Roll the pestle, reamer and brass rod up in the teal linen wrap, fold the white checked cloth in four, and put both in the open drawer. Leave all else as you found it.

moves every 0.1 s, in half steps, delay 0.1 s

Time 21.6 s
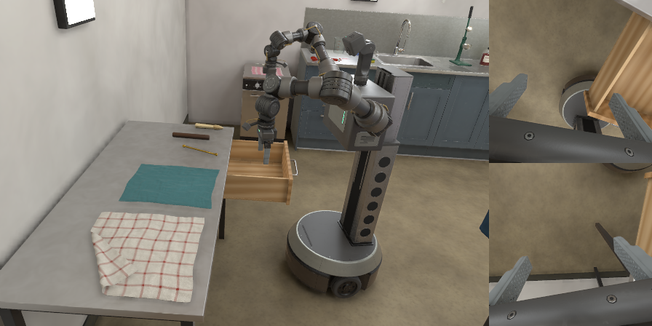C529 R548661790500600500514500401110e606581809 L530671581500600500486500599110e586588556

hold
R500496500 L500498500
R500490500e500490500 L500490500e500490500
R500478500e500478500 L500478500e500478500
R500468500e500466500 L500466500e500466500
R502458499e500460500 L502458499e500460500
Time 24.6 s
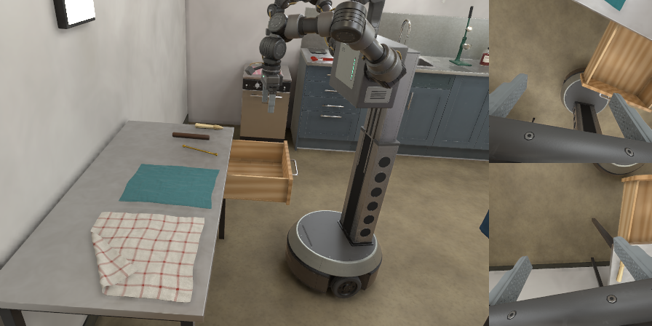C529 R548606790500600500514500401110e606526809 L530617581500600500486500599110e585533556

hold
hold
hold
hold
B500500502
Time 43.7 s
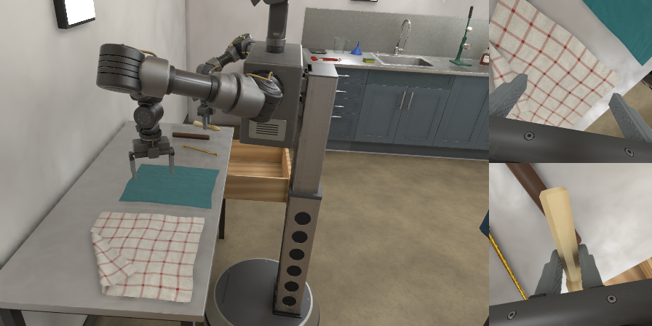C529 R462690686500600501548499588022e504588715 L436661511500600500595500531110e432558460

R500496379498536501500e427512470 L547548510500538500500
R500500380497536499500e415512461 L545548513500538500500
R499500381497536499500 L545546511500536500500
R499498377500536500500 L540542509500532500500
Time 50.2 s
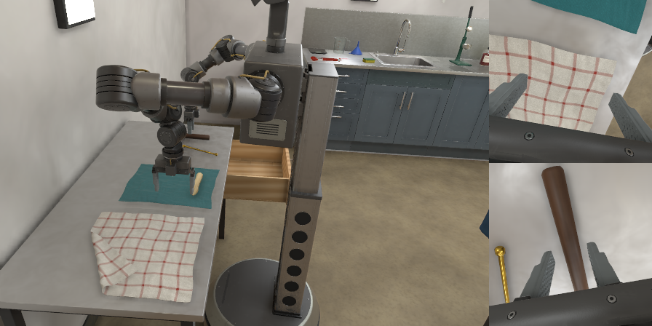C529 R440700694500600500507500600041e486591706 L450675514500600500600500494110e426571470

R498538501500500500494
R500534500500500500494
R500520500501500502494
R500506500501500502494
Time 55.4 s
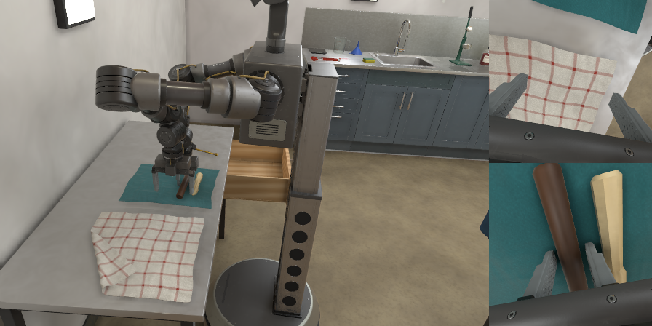C529 R450705574501600500600499493039e442608628 L450675514500600500600500494110e426571470

R503450518500494500500
R504452533500486500500
R506464557500476500500e497460550
R508478578500466500500
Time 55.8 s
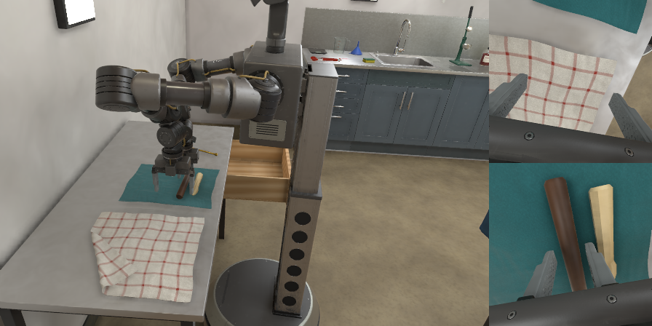C529 R450696579500600500600500499039e441600634 L450675514500600500600500494110e426571470

R509488588500462500500
R508490591500462500500
R510494590500462500500
R511496592502460499500
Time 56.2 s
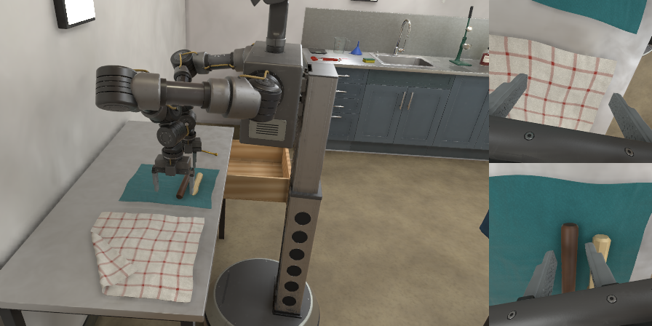C529 R452694599500600500596500528039e443596652 L450675514500600500600500494110e426571470

R510498590502460499500
R509500593500462500500e535482583
R509500593500462500500
R509500593500462500500
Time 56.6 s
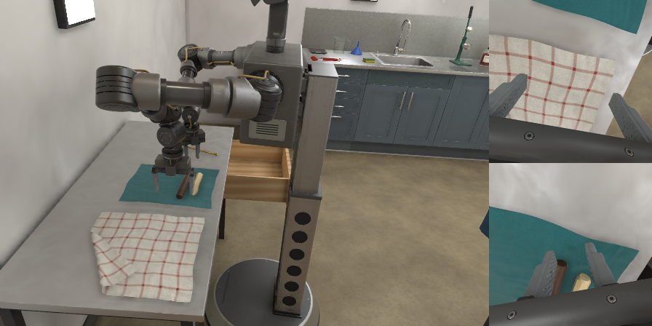C529 R453694615500600500587500549039e450593669 L450675514500600500600500494110e426571470

R509500595500460500500
R510502596500460500500
R509504595500462500500
R509504588500462500500
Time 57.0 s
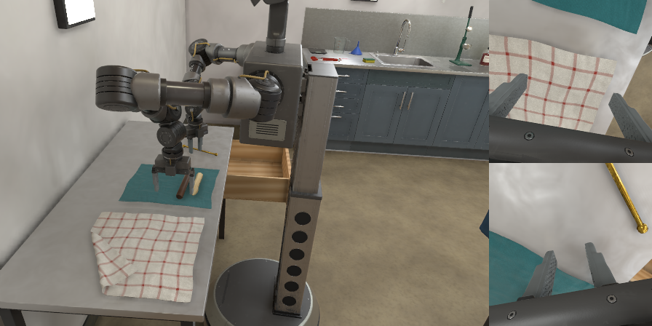C529 R455694634500600500570500571039e462591687 L450675514500600500600500494110e426571470

R509504586502462499500
R509506582502462499500e568504562
R507506572500468500500e562502552
R506504555500476500500e546498536
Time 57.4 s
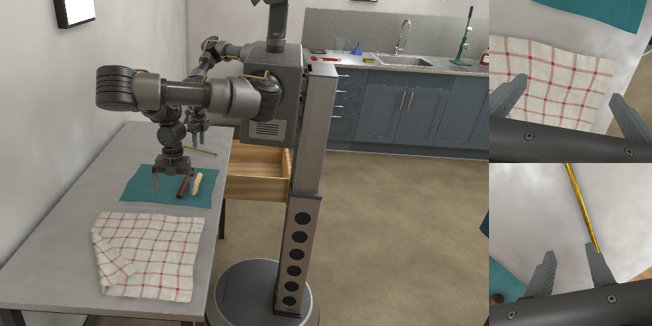C529 R457695651500600500550499587039e475591699 L450675514500600500600500494110e426571470

R503502531500486500500e523498517
hold
hold
hold
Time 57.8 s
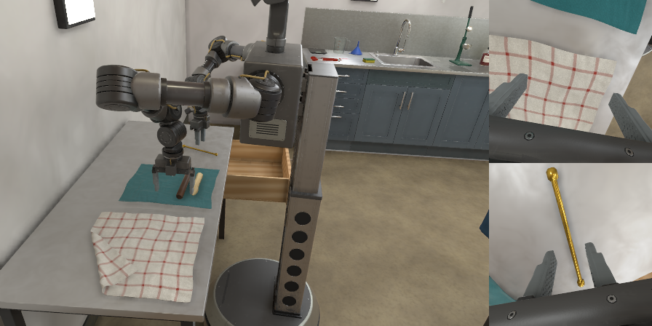C529 R457695656500600500542500591039e478590701 L450675514500600500600500494110e426571470

hold
R496516501500498500493
R492532503500496500500
R494540502
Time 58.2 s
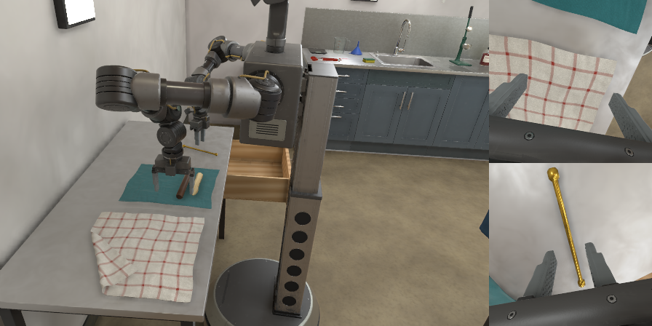C529 R456698656500600500541500591032e477592701 L450675514500600500600500494110e426571470

R496540501500500500493
R500538500
R500534500500500500493
R500520500
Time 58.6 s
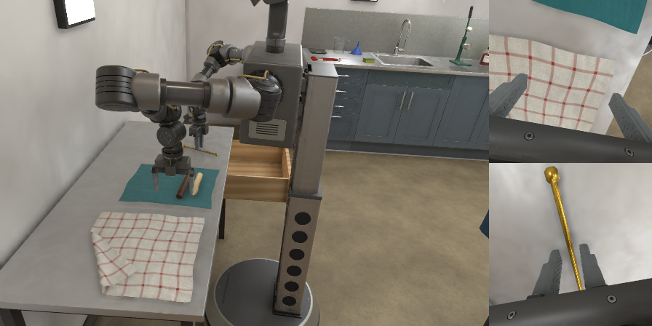C529 R456706657501600500541499591018e477597699 L450675514500600500600500494110e426571470

R500508500501500502493
hold
R500500500500500500496
hold
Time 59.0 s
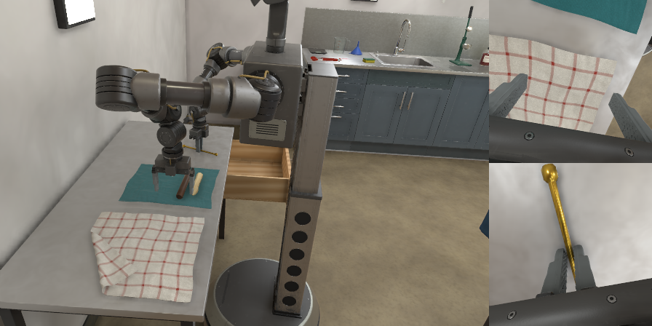C529 R456707657500600501541499591008e477598699 L450675514500600500600500494110e426571470

R500498500500500500497
hold
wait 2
R499496498
R499474498
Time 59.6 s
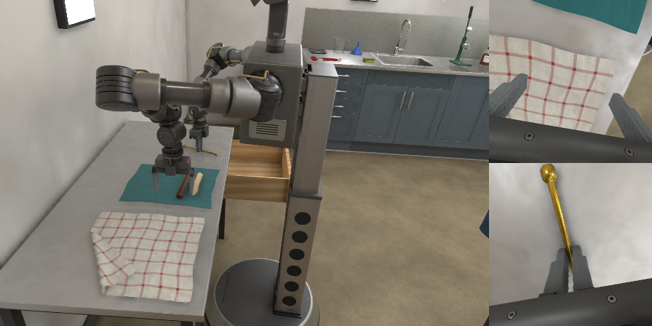C529 R456707657500600501541499591007e477598699 L450675514500600500600500494110e426571470

R499448492500502500500
R494432472500510500500
R489434448500522500500e464462477
R483450425500532500500e442476453
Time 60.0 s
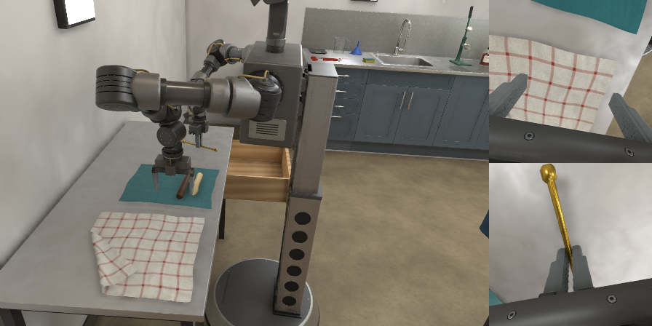C529 R455697653500600500545500589007e474592698 L450675514500600500600500494110e426571470

R480466411500538500500e430484438
R478478406499540498500e429496430
R478484406499542498500
R477490404500542500500
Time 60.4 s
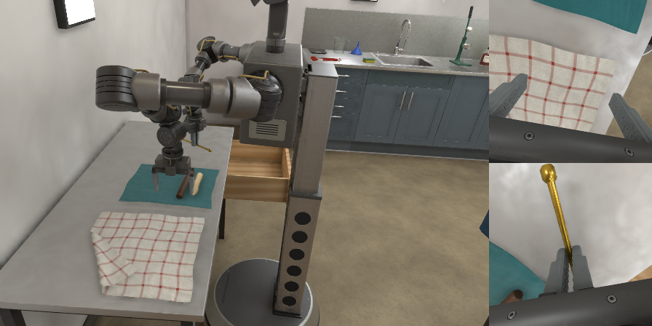C529 R451691636500600500566500575007e460590685 L449675514500600500600500494110e426571470

R480496405500542500500
R479498403500542500500
R480500405500542500500
R477500404500542500500e455510408
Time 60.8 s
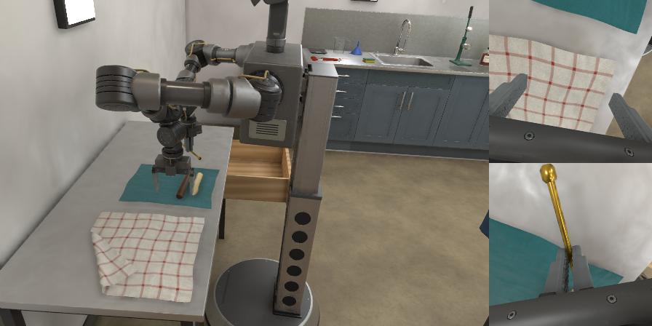C529 R446690615501600501587499550007e450593668 L450675514500600500600500494110e426571470

R477500404500542500500e460508410
R480504405498540501500e467510412
R480510405498540501500
R478516406500540500500
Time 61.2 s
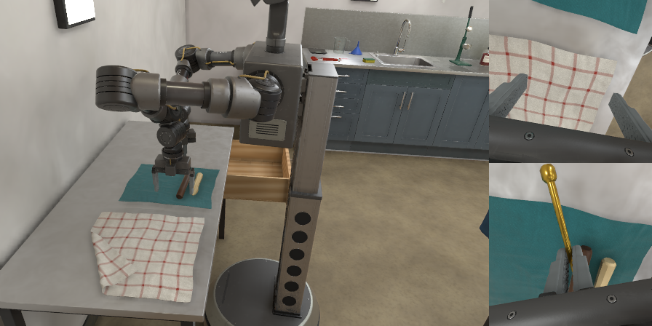C529 R443691598501600500596499527007e443595650 L450675514500600500600500494110e426571470

R479522408500542500500
R483528419500538500500
R486534433499532503500
R490540455501520502500
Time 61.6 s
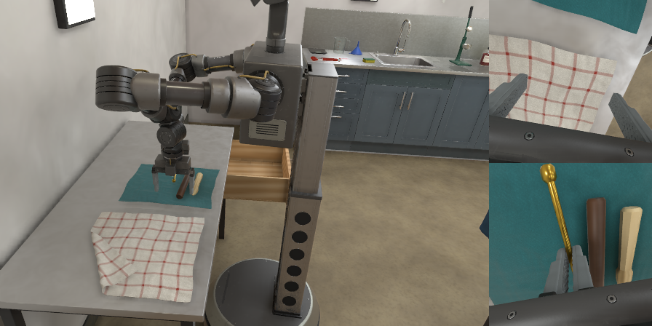C529 R439697579501600500600499497007e441602634 L450675514500600500600500494110e426571470

R493540475500510500500
R498542488
R499540496498500501500
R500526500
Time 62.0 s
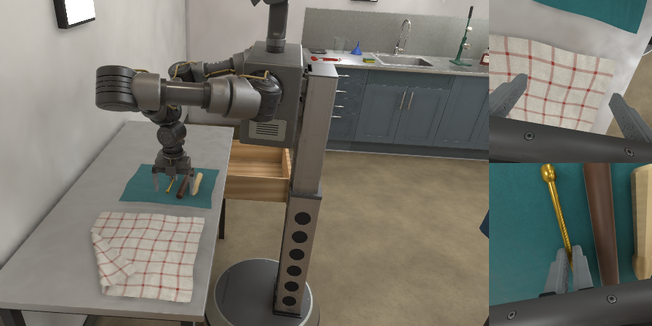C529 R438705575501600500600499493007e442608629 L450675514500600500600500494110e426571470

R500510500
hold
hold
R500500500500500500540 L514512516500500500460
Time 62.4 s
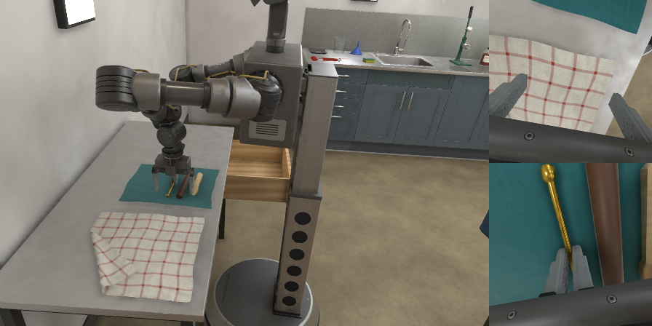C529 R438706575501600500600499493007e442610629 L450675514500600500600500494110e426571470

R500502500500500500540 L531526533500500500460
R501502502500500500540 L551542551500500500460
R501498502 L562550564500502500460
R501480502 L569556572500502500473
